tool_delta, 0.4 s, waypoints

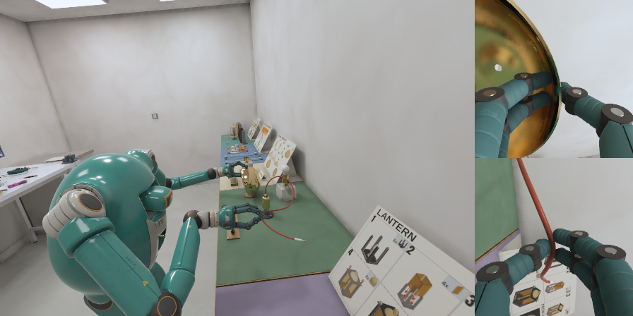R 35 445 680, 99 10 14, 9 -99 5, 1, tips 0 -11 147, 12 7 148, -12 7 148. L 11 454 1216, 95 -18 -25, -17 -98 4, 1, tips 0 8 144, 12 -10 146, -12 -10 145. Base. Camera 643, -3 30 95, 100 10 0

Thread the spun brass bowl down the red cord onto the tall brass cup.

R500500500500500500499t500511495i500492497m500491497 L478548531505491500499t500492496i500506498m500506498
